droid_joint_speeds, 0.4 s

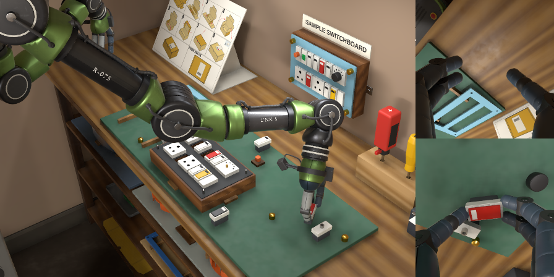R joints 21 37 47 -33 -106 -57, 578 -471 62, 1 0 -100, 83 55 1, 39, tips 0 -28 145, 12 28 147, -12 28 146. L joints 20 -2 119 -15 -80 -159, 461 385 166, 0 0 -100, 73 69 0, 56, tips 0 37 146, 12 -36 146, -12 -36 147. Torso joints 739. Base. Camera -131 -1194 1006, 42 69 -59, 83 -55 -6

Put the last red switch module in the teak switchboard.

[-0.32, -0.61, 1.30, -0.31, -0.01, -1.17, 0.81, 0.000, 0.000, 0.000, 0.000, 0.000, 0.000, 0.000, 0.000, 0.000, 0.00, 0.00, 0.00, 0.00, 0.00, 0.00, 0.55, 0.000, 0.000, 0.000, 0.000, 0.000, 0.000, 0.000, 0.000, 0.000, 0.000, 0.000, 0.000, 0.000]
